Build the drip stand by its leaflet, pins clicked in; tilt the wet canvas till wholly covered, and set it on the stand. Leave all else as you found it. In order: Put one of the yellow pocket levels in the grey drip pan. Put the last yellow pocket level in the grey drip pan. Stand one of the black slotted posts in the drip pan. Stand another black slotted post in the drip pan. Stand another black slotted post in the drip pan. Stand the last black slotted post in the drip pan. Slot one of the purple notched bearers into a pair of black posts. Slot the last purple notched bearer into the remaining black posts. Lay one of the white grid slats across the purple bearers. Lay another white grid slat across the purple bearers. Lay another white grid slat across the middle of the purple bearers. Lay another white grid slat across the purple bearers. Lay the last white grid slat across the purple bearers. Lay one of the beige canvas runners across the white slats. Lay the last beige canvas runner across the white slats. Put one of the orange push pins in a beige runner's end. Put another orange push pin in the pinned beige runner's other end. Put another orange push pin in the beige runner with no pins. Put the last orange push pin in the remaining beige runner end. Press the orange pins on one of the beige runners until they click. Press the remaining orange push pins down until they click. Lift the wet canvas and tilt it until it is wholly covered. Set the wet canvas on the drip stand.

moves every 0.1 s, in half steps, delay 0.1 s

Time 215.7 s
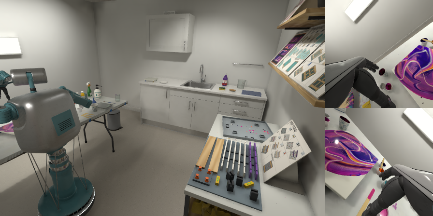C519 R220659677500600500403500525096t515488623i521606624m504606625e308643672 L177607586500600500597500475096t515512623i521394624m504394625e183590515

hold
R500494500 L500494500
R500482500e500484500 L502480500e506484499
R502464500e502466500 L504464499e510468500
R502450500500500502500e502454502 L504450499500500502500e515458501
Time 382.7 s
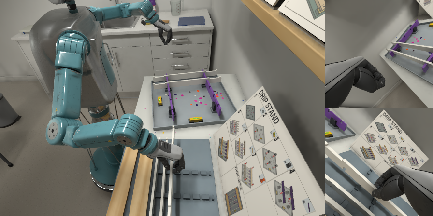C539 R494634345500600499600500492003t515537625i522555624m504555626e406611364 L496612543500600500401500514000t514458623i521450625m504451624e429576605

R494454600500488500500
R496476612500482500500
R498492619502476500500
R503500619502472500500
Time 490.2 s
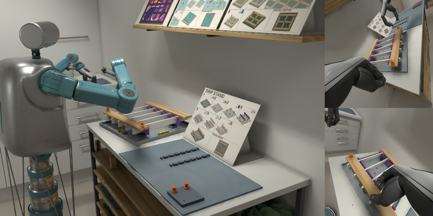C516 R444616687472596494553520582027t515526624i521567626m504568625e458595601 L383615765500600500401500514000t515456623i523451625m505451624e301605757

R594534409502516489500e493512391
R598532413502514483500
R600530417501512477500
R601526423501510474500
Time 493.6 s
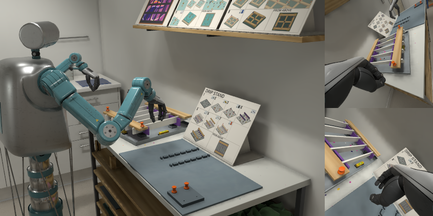C516 R491628643500600500570500571027t515526624i521567626m504568625e439622577 L391615765500600499401500513000t514456623i522450625m505451624e312606759

R520500372500510500500 L620508490500490500500
R520500369500510500500e463494426 L623510482501486498500
R520500367500510500500e463494436 L624512469501480498500t502490496
R520500367499510502500e463494445 L620514458501476498500i499508496
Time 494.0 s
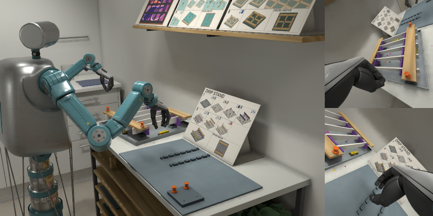C516 R495628617501600500575499566027t515526624i521567626m504568625e431621561 L416617763499600499400499505000t514456623i522450625m505451625e335606756

R521500368499510502500 L609518438501470498500
R521500368499510502500 L593520419501462498500
R518500368500510500500 L571520402501458498500
R520500367498508499500 L546520392501456498500t502491497i498508497
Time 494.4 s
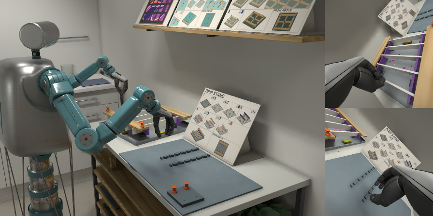C516 R499628589500600501580500561027t515526624i521567626m504568625e425619552 L437621749499600499402499482000t514456623i522450625m505451625e352607747

R521500368498508499500 L519522382501456498500
R520502369497510500500 L501520379501456498500e536520452
R520514369497510500500 L484516378500456500500e533496473
R520530369497510500500 L472514379500458500500e537478484
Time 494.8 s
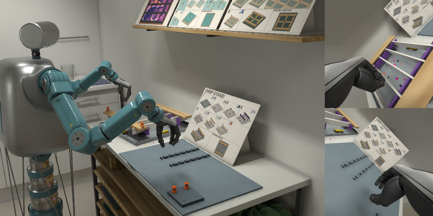C516 R503628562500600501583499556027t515526624i521567626m504568625e423614546 L440625725500600500412500452000t514457623i521450625m505451625e360611737

R519552379500510500500 L463514384500460500500e541472480
R516568395498508499500 L458510393499464502500e545468475
R512572421497506500500 L461506411499470502500e546444489
R507564448497504500500 L469506434499478502500e543424502
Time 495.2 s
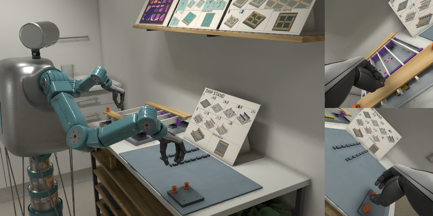C516 R507639538501600501586499551027t515526624i521567626m504568625e424612544 L433627701501600500428501430000t514457623i521450625m505451625e369603734

R505544475 L479504463499486502500e529440504
R501526493 L489502482497492503500e514466502
hold
hold
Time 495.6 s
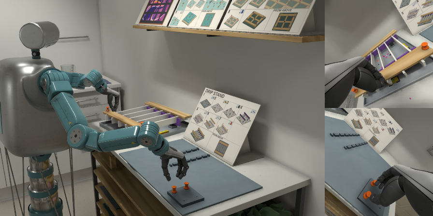C516 R508647533501600500587499550027t515526624i521567626m504568625e424612545 L429628694500600500435500424000t514457623i521450625m505451625e373595734

hold
hold
hold
R502514501500502500500
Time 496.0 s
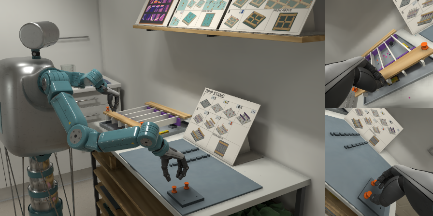C516 R508647533501600500587499550027t515526624i521567626m504568625e424612545 L429628694500600500435500424000t514457623i521450625m505451625e373595734

R503528500499504502500
R503540500
R501540498
R499538502
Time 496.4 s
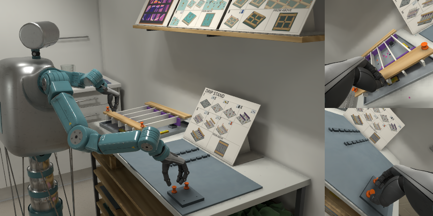C516 R508655533500600500588500548027t515526624i521567626m504568625e424614546 L429628694500600500435500424000t514457623i521450625m505451625e373595734

R500532500
R500520500
hold
hold
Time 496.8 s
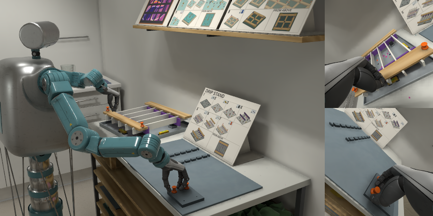C516 R508659533500600500588500548027t515526624i521567626m504568625e424615547 L429628694500600500435500424000t514457623i521450625m505451625e373595734

hold
Rt500505500i500494500m500496500
hold
Ri500494500m500496500
Rt500504500i500494499m500496500
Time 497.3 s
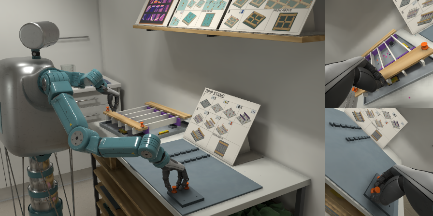C516 R508659533500600500588500548018t516530624i521562626m504564625e424615547 L429628694500600500435500424000t514457623i521450625m505451625e373595734

Rt500504500i500494500m500496500
Ri500494500m500496500
Rt499504500i500495500m500496500
Rt499504500i500494499m500496500
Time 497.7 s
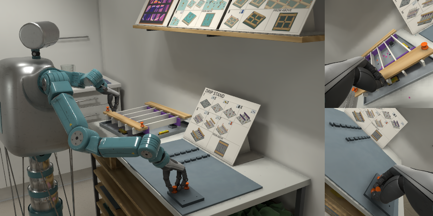C516 R508659533500600500588500548008t515534625i521555626m504559625e424615547 L429628694500600500435500424000t514457623i521450625m505451625e373595734

R500496500t500499500i500499499m500495500
R500490500t500499500
R500472506m500495500
R501448514m500495500
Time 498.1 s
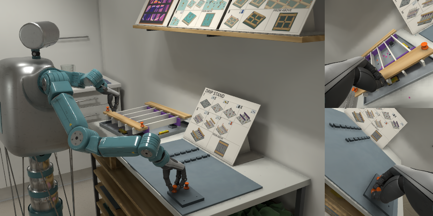C516 R508656534500600500588500548006t515533625i521554625m504555625e423614546 L429628694500600500435500424000t514457623i521450625m505451625e373595734

R501428533t500505499i500499500m500500499
R500414558t501510497i500496499m500500499
R500418589501500498500t501513496i499495498m500499498
R499432612500500497500i499494498m501496498
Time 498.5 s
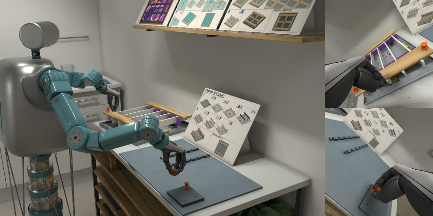C516 R508638548501600499588500548003t516536624i521554625m504555625e423614546 L429628694500600500435500424000t514457623i521450625m505451625e373595734

R500454626t500510497m501495498
R501476630i500493497
R500494632501500498500t500511496
R500498632m500495497e516524540
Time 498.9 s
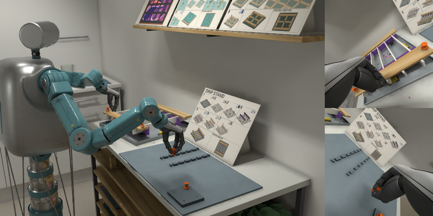C516 R508634571502600498588499548003t515536624i521553624m504555625e424618551 L429628694500600500435500424000t514457623i521450625m505451625e373595734

R500500632
R500500632500500497500
R500500632
R500500632501498496500
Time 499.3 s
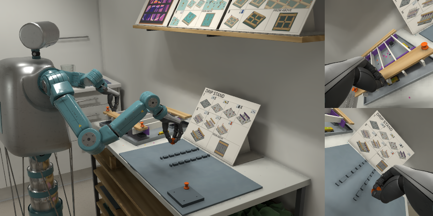C516 R508634599503600497588498547002t515537624i522553624m504555625e430621560 L429628694500600500435500424000t514457623i521450625m505451625e373595734

R501500630
R500500632
R500500632500500497500e532510586
R499500631e528508593
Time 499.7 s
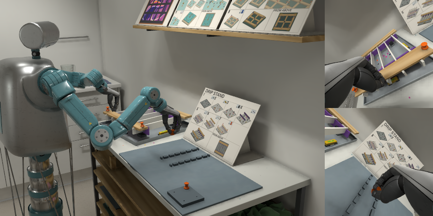C516 R508634626505600497588497548002t515537624i522553624m504555625e437623575 L429628694500600500435500424000t514457623i521450625m505451625e373595734

R499500631500500497500
R500500629
R501500630500500497500
R500500632
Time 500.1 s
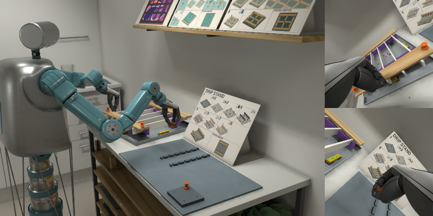C516 R508634653506600497588496548002t515537624i522553624m504555625e442622596 L429628694500600500435500424000t514457623i521450625m505451625e373595734

R500500632501498496500
R500500632501498496500
R500500629
R498500628500500497500e505450589
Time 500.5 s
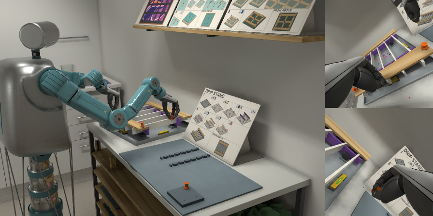C516 R508634681508600496587495548002t515537624i522553624m504555625e444615617 L429628694500600500435500424000t514457623i521450625m505451625e373595734

R499500612e504446575
R501500588500500497500
R500502561
R500502534
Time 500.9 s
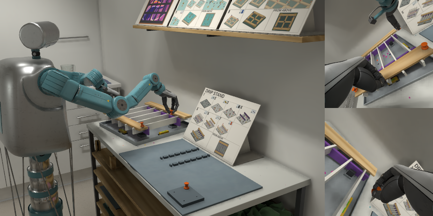C516 R508633700509599495587494548002t515537624i522553624m504555625e444605631 L429628694500600500435500424000t514457623i521450625m505451625e373595734

R501502514
Rt500506498i499497499m500496498
R500502500
hold
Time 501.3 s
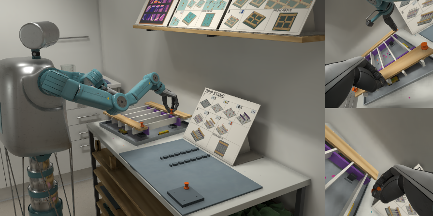C516 R508634702510599496587494548003t515536624i521553624m504555625e443604633 L429628694500600500435500424000t514457623i521450625m505451625e373595734

hold
R500500500 B501501501
B504503509
B510508523
B517513539
